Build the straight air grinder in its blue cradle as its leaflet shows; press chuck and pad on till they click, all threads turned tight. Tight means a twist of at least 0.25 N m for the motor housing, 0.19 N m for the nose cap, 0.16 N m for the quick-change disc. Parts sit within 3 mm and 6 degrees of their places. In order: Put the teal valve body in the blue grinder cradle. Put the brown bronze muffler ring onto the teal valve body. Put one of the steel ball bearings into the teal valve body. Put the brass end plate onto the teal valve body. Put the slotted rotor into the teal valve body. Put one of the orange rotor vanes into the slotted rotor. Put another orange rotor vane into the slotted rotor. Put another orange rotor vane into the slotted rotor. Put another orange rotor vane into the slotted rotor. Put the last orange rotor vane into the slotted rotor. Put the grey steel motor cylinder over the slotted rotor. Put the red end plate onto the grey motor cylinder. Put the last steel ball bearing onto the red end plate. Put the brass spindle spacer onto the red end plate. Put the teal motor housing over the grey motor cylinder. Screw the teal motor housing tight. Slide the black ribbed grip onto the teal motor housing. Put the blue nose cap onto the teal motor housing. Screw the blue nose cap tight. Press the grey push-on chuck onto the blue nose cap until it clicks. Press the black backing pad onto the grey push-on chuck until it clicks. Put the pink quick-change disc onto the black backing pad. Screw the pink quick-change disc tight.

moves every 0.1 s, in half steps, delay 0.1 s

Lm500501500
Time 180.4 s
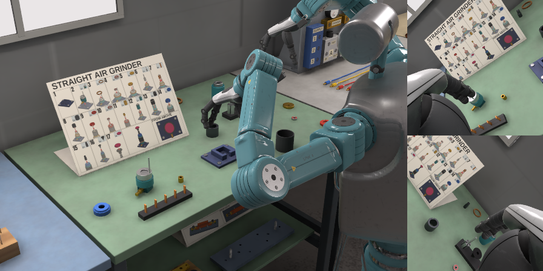C529 R557640633500600500419500559096t515488623i521606624m504606625e626608671 L513655542500600500581500441096t515512623i521394624m504394625e526647468

L488494508500516500500t500494501i500506501m500506500
L471482521500538500500t500489501i500511501m500512500
L445468539500564500500t500488501i500512501m500512500
L421454557500582500500t500487500i500512500m500512500
L419454557502584499500t500488500i500511500m500512500
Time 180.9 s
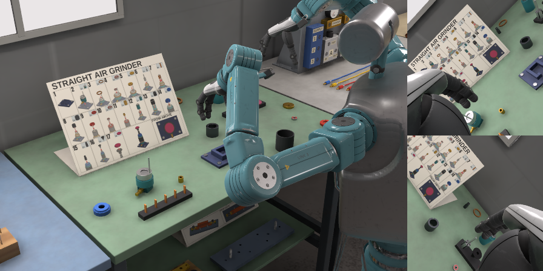C529 R557640633500600500419500559096t515488623i521606624m504606625e626608671 L503649550501600500550499413075t515498624i521409626m504408625e519649476

L436464546501572502500t500498500i500500499m500501500
L462478526501548502500t500489500i500506500m500504500
L484490511501522502500t500497500i500503500m500503500
Lt500496500i500505500m500505500
Lt500495500i500505500
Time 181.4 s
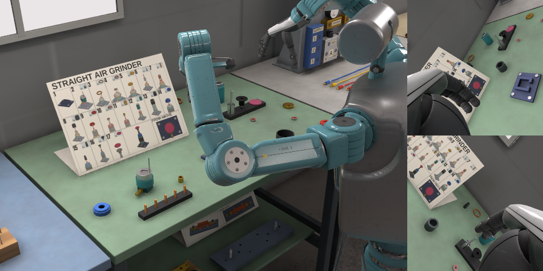C529 R557640633500600500419500559096t515488623i521606624m504606625e626608671 L493643556501600500515500401057t515489625i521417625m504416625e512649490

Lt501483498i500511499m500505499
Lt500497500i500503500m500502500
R500498500e500502500 L500498500t500506500i500496500m500500501e498500501
Re498508499 Lm500498500e493504506
R500498500e496516499 L499498498m500499500e489512514
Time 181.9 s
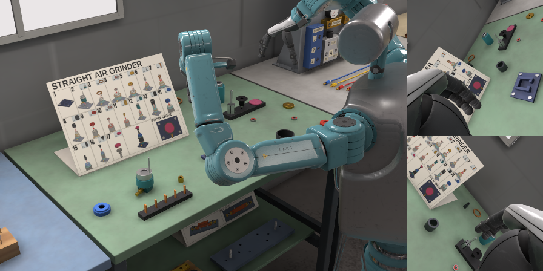C529 R557640633500600500419500559096t515488623i521606624m504606625e626608671 L494643556500600500515500401053t515486624i521419625m504418626e512650490

Re493520498 L500498500e485516519
Re491520498 Le483516522
Re491520498 Le486516523
R499500498e491518498 L500500500e487514519
R500502500e494516500 L500504500e489512514
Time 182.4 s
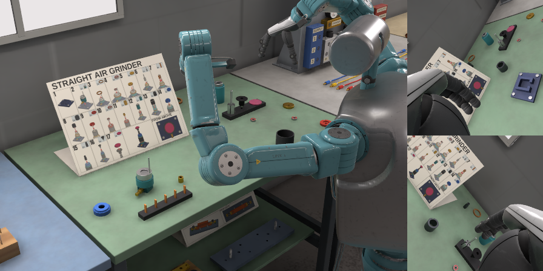C529 R557640633500600500419500559096t515488623i521606624m504606625e624614671 L493643556500600500516500401056t515488624i521418625m504417625e508654495

Le494508508
hold
hold
hold
hold
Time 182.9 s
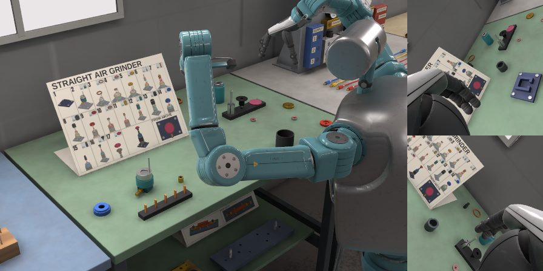C529 R557640633500600500419500559096t515488623i521606624m504606625e623615671 L494643556500600500515500401056t515488624i521418625m504417625e507655496

hold
hold
hold
Ri501500500m501500500
Ri502500500m502500500
Ri502500500
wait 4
R479510508500480500500t500502501i500494501m500497500
R458522519500460500500t500508501i500489501m500492500
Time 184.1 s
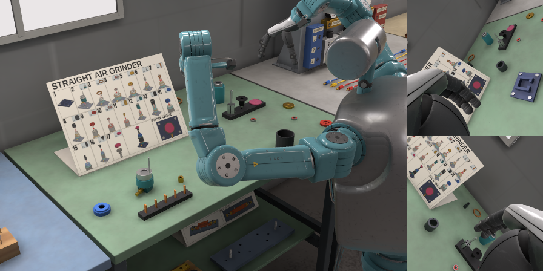C529 R555641634500600500417500555096t515488623i523604625m506606625e623616672 L494643556500600500515500401056t515488624i521418625m504417625e507655496

R433542534500446500500t500512501i501486501m500488500
R414560542500442500500t500513501i501488500m500488500
R405570545500442500500i500490500m500488500e467572529
R403574545501444502500i500496500m500490500e464568519
R405576545501446502500t500503498i500497500m500495500
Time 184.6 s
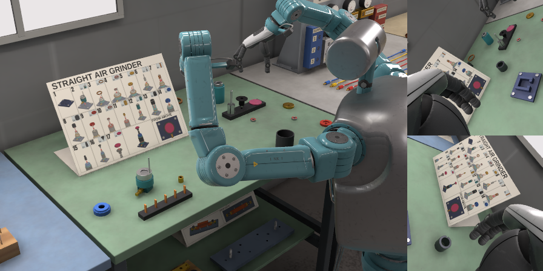C529 R534656644501600500400501508068t515504625i524586626m506587625e615633679 L493643556500600500515500401056t515488624i521418625m504417625e507655496

R407578544501446502500t500497500i500499500m501500500
R409582544501444502500t500507500i500494499m500495499
R414582540501444502500t500502500i500499500m500498500
R430572533501450502500t500502499i500501500
R450558523501458502500i500502500
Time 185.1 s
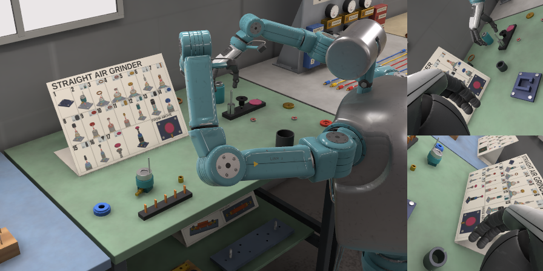C529 R512676654501600500408501460062t515507625i524583625m506584625e600650675 L493644556500600500515500401056t515488624i521418625m504417625e507655496

R476534511501474502500t500509500i499496500m500495500
R492512502t500502500i500501500m500501500
Rt500501500i500501500
Rm500503500
Ri500501500
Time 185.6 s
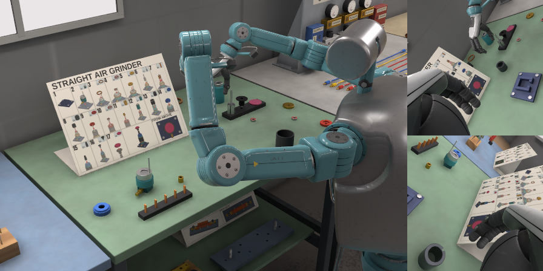C529 R509680655500600500413500450060t515509624i524584625m506584625e596653672 L494643556500600500515500401056t515488624i521418625m504417625e507655496

B501501503
B502502513
B505504527
B508507541
B510510552
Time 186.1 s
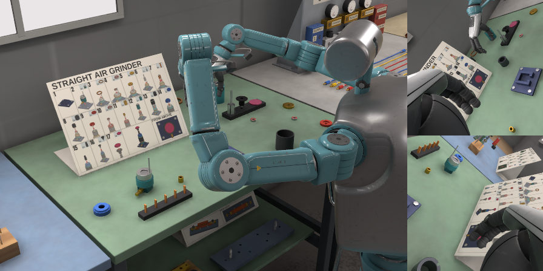C529 R498680645500600500417500444060t515509624i524584625m506584625e584653668 L491643545500600500523500403056t515488624i521418625m504417625e509655486

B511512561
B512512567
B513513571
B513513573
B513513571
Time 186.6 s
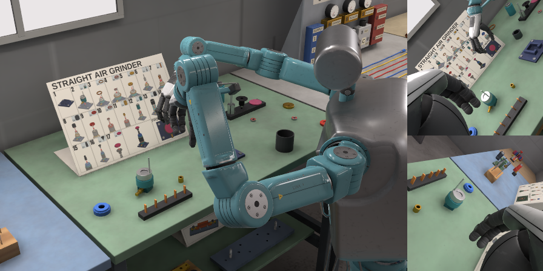C529 R469680603500600500434500424060t515509624i524584625m506584625e547653647 L488644504500600500547500412056t515488624i521418625m504417625e521655452

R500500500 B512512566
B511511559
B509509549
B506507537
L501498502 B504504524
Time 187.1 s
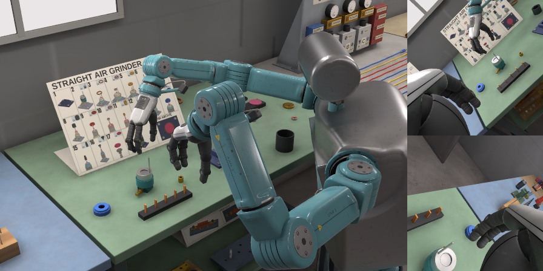C529 R454681564500600501452501412060t515509624i524584625m506584625e521653623 L493644471500600501564500424056t515488624i521418625m504417625e536655427

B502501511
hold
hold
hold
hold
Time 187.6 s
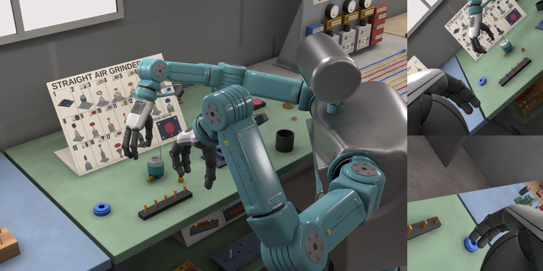C529 R454680561500600500453500412060t515509624i524584625m506584625e519653622 L494643469500600500566500425056t515488624i521418625m504417625e538655426

hold
hold
R514484521500504500500
R531466543500510500500
R550450571500514500500
R563444586500514500500
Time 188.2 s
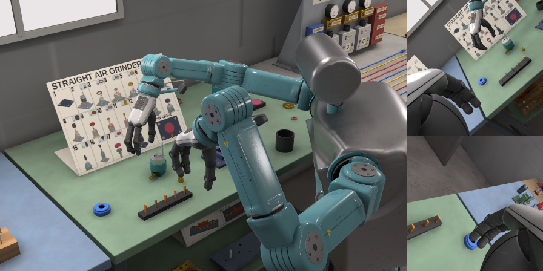C529 R458676567500600500449500414060t515509624i524584625m506584625e522651632 L494643469500600501566500425056t515488624i521418625m504417625e538655426

R569442594499512498500
R572444598499512498500e560480591
R572444598499512498500e564482583
R572446598499512498500e566486575
R570448598501510498500e567488566
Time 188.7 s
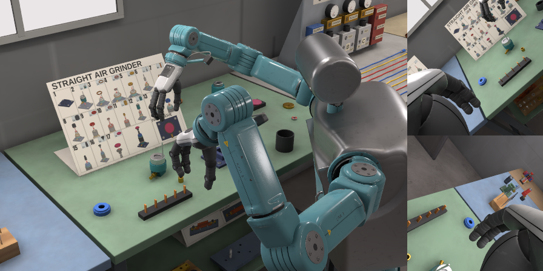C529 R476661592499600500439499421060t515509624i524584625m506584625e538647655 L494643469500600501566500425056t515488624i521418625m504417625e538655426

R571446600501510498500
R573448599499512498500
R573450599499512498500
R574454601501514498500
R570458598501514498500
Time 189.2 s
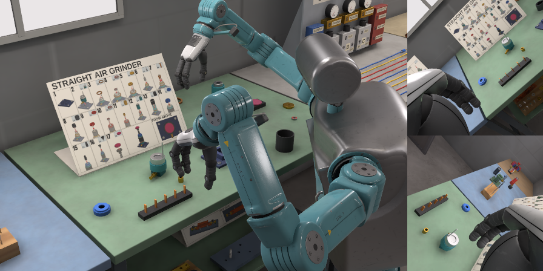C529 R494648618499600500431500428060t515509624i524584625m506584625e555646669 L494643469500600501566500425056t515488624i521418625m504417625e538655426

R559472579499512498500
R542486557499510498500
R522496531502506499500
hold
hold
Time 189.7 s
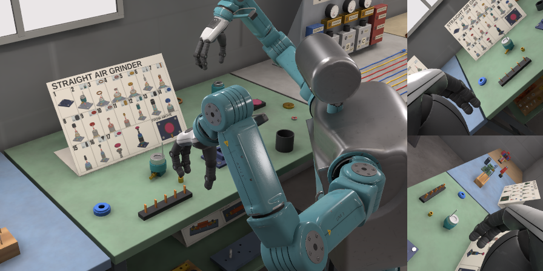C529 R505643633499600500425500434060t515509624i524584625m506584625e564647674 L494643469500600500566500425056t515488624i521418625m504417625e538655426

R498500501499500498500
hold
hold
R487506483500496500500e494492495
R471514465500490500500
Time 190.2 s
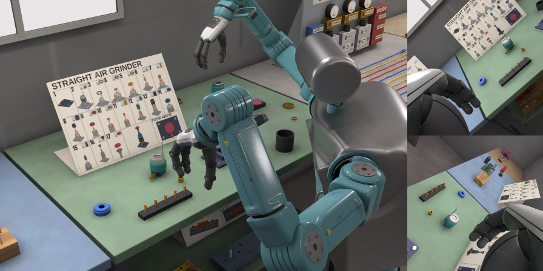C529 R505643633500600500425500434060t515509624i524584625m506584625e564646673 L494643469500600500566500425056t515488624i521418625m504417625e538655426

R452528443500486500500
R437544427500486500500
R428552419500486500500
R428554417501486502500
R430558418499486502500
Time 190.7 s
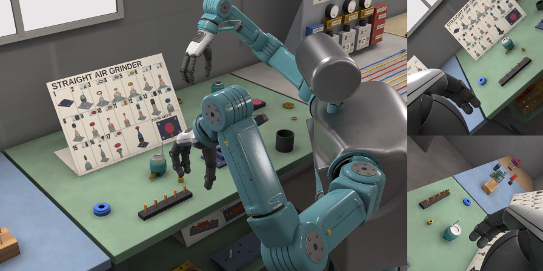C529 R490653616501600500434501425060t515509624i524584625m506584625e550648666 L494643469500600500566500425056t515488624i521418625m504417625e538655426

R430560418498486501500
R429560421500486500500e439510449
R431562420501486502500
R433564422499486502500
R434566425498486501500
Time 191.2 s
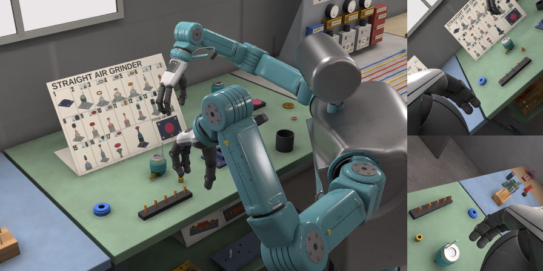C529 R472669594501600501444501417060t515509624i524584625m506584625e534652652 L494643469500600500566500425056t515488624i521418625m504417625e538655426

R448560442501486502500
R463548461501488502500
R482528480
hold
hold
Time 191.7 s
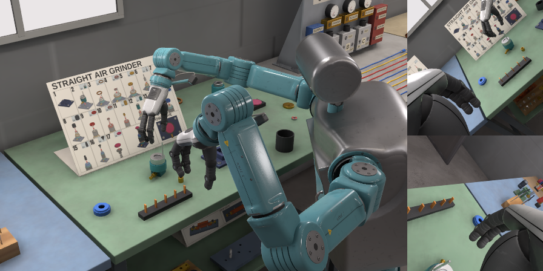C529 R462681583501600500452501412060t515509624i524584625m506584625e527656643 L494643469500600500566500425056t515488624i521418625m504417625e538655426

hold
hold
R500510506
R499522511
R499536511
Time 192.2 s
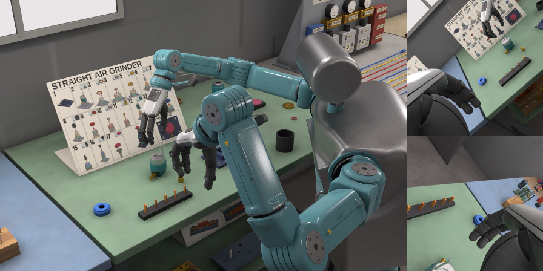C529 R462683584500600500452500412060t515509624i524584625m506584625e528658644 L494643469500600500566500425056t515488624i521418625m504417625e538655426

R499544504e505518511
R500554500e505522511
R500562500e505528511
R500562500e505530509
R500554500500498500500e506526507
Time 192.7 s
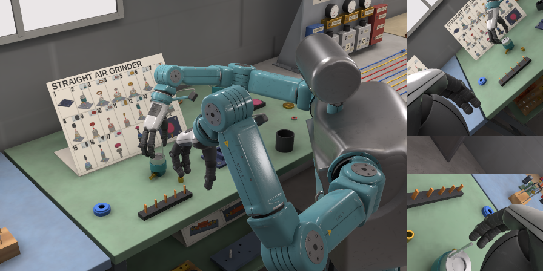C529 R462697585500600500452500412060t515509624i524584625m506584625e529664647 L494643469500600500566500425056t515488624i521418625m504417625e538655426

R500532500
R500512500
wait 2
Rt500503500i500497500m500497500
Rt500509500i500492500m500492500
Rt500512500i500488500m500488500
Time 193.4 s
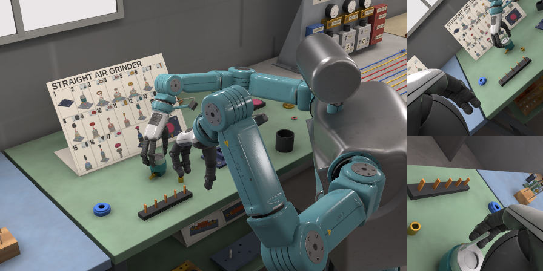C529 R462701585500600500452500412057t515511624i524583625m506583625e529666647 L494643469500600500566500425056t515488624i521418625m504417625e538655426

Rt500511500i500488500m500488500
Rt500510500i500488500m500488500
Rt500505499i500499499m500499499
Rt501519496i499494498m500494497
Rt503532490i498488496m500488494
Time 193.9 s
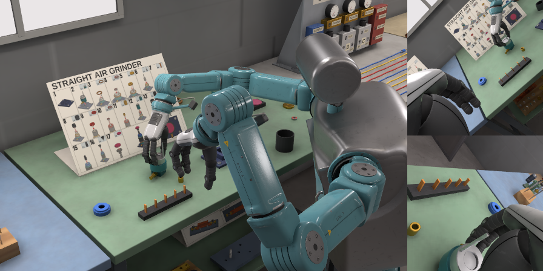C529 R462701585500600500452500412040t515518625i524572625m506573626e529666647 L494643469500600500566500425056t515488624i521418625m504417625e538655426

R500498500t503533489i498485496m499485494
R502482501500496500500t503535488i498481495m499482493
R512466505500486500500t503534489m499481494
R541452517501466502500
R572448533500448500500m500482494
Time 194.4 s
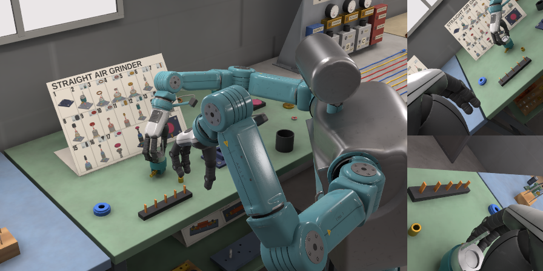C529 R464697586500600500459500409037t515521624i524572625m506573625e530664648 L494643469500600500566500425056t515488624i521418625m504417625e538655426

R596452543500438500500
R608464548500436500500
R614476548499436498500e543498548
R617484549499436498500
R615490550501434498500
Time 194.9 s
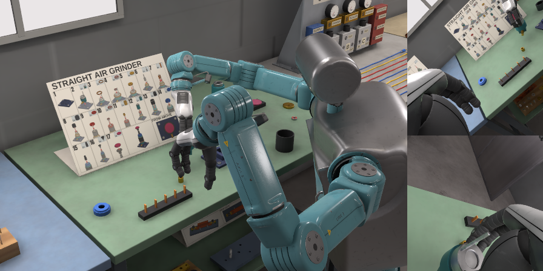C529 R490688597499600500512500401037t515521624i524572625m506572625e540664660 L494643469500600501566500425056t515488624i521418625m504417625e538655426

R610498549501434498500
R591508540501440498500
R564516527501448498500
R533512513501468498500
R512504505
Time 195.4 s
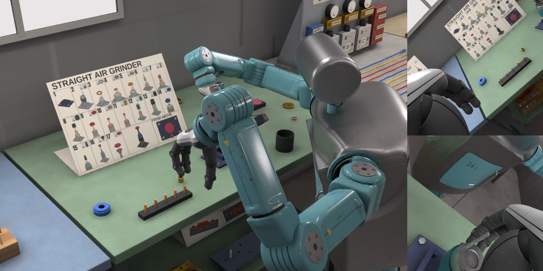C529 R513689607499600500560501420037t515521624i524572625m506572625e546667665 L494643469500600501566500425056t515488624i521418625m504417625e538655426

R502500501499498498500
hold
hold
R502514499e508500506
R502526501498502501500
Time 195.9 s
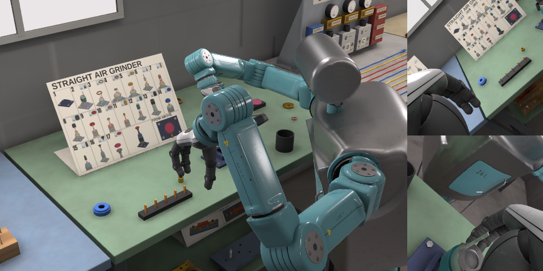C529 R513689608500600500562500421037t515521624i524572625m506572625e547667666 L494643469500600500566500425056t515488624i521418625m504417625e538655426

R501520502
R501508502500502500500
hold
R500498500
hold
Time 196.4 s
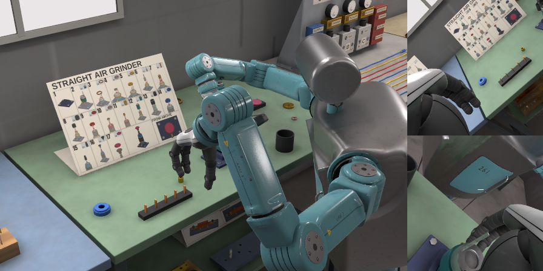C529 R513693608500600499560500420037t515521624i524572625m506572625e548668666 L494643469500600500566500425056t515488624i521418625m504417625e538655426

R498500501
R498504501498498501500
R498508501
R500510500
R500510500
R500510500
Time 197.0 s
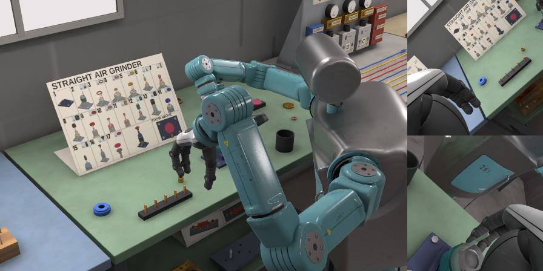C529 R513695608500600499561499421037t515521624i524572625m506572625e548669667 L494643469500600500566500425056t515488624i521418625m504417625e538655426

R500510500
R500510500
R500510500
R502510499
R502506499
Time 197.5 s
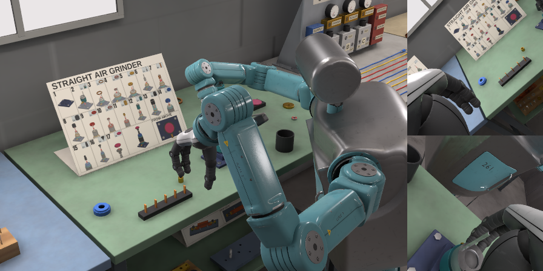C529 R513699608500600498561499421037t515521624i524572625m506572625e549670667 L494643469500600500566500425056t515488624i521418625m504417625e538655426

R500502500
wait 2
Rt503527492i498487497m500486495
Rt501509498i499495499m500495499
Rt500499500i500501500m500501500
Rt500499500i500501500m500501500
Rt500499500i500502500m500502500
Rt500499500i500502500m500502500
R500500500t500494500i500506500m500505500
R500496500t500493500i500507500m500507500
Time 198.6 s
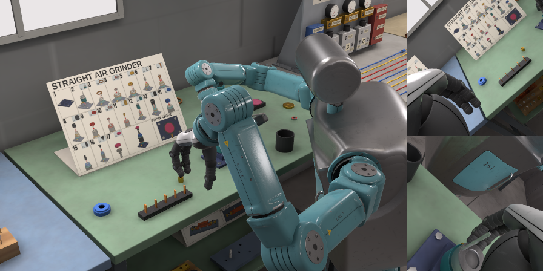C529 R513699608500600499561499421045t515517624i524576625m506577626e549670667 L494643469500600500566500425056t515488624i521418625m504417625e538655426

R500480500t500496500i500504500m500504500
R500460500
R500442500
R500434500t500501500
R500436500e487468491
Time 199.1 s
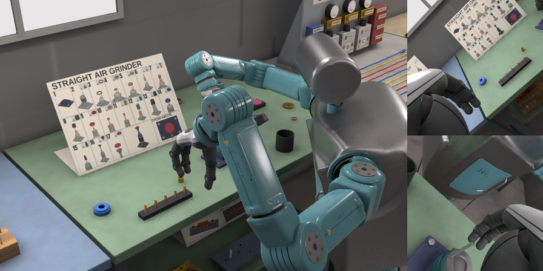C529 R513688608499600498561499421053t515513624i524580625m506581626e547666666 L494643469500600500566500425056t515488624i521418625m504417625e538655426

R500448500
R501470498
hold
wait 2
Rt500499500i499501500m500499499
Rt500494501i498508501m499488495
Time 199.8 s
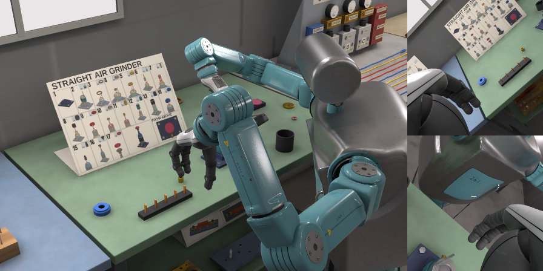C529 R513681608499600498561499421053t515513624i524580625m506581625e545663665 L494643469500600500566500425056t515488624i521418625m504417625e538655426

Rt500485501i495517501m499471479
Rt501479499i495518500m500466460
Rt501481497i494516497m500477458
Rt500489498m501492476
Rt500495499i497505498m501498491
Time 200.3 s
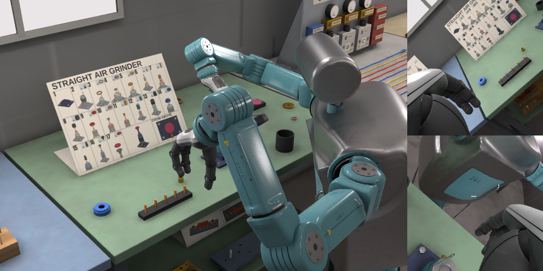C529 R513681608500600498561499421070t515489623i517604624m506543579e545663665 L494643469500600500566500425056t515488624i521418625m504417625e538655426

Rm500500495
hold
hold
hold
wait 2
R515488494500518500500t500505501i500488502
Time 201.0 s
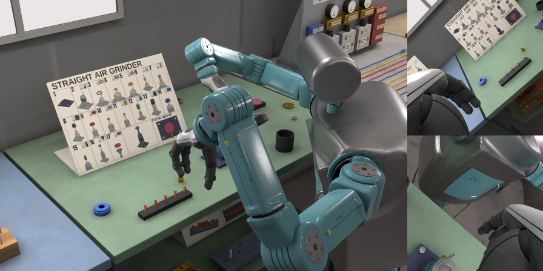C529 R513681608499600498561499421072t515488623i515606623m506543574e545663665 L494643469500600500566500425056t515488624i521418625m504417625e538655426

R529476492500542500500t500511501i500483500
R527474515500570500500t500512501i500484496
R515480550500590500500t500511499i500488489
R494490585500600500500t500510493i500495492
R478496609498602501500t500509491i500499497
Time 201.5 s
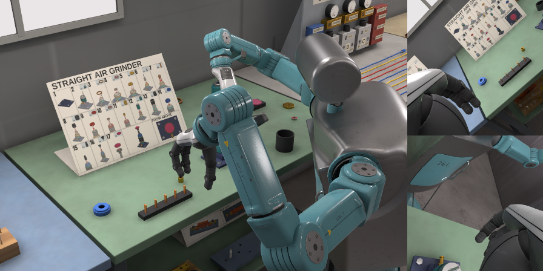C529 R517676616499600500501500400044t515505623i515583616m506543574e565661676 L494643469500600501566500425056t515488624i521418625m504417625e538655426

R467504620498598499500t500510499i500494499m500500499
R461510624500592500500t500498502i500499498m501500500
R456514626502586499500t500500497
R453516624500582500500t500503496i500499500
R451518623500578500500t500513496i501491500m500500497
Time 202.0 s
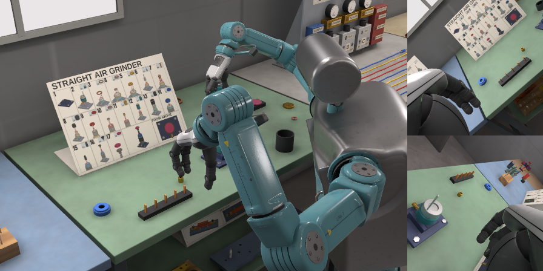C529 R507678648500600499427499432037t516511617i515582614m507543574e585661680 L494643469500600501566500425056t515488624i521418625m504417625e538655426

R450520621502576501500t500500498i500500499m499500500
R448522620502574501500t500501500i500498499m500500499
R445524618502572499500t500503499i500496498m500500497
R443526617502572499500t500496498i500504501m500500501
R440528616502570499500t500495497e457504496
